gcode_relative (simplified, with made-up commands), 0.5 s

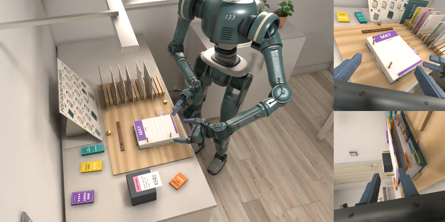R 423 -1 84, 98 10 -15, -13 -20 -97, 39. L 548 146 149, 24 -85 -46, -95 -30 7, 110. Base. Camera 1266 677 1199, -53 -46 -72, -67 74 2

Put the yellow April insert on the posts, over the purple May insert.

T1 G91 G1 X5.2 Y7.2 Z54.8 A-0.5 B-2.0 C9.7 S9.7
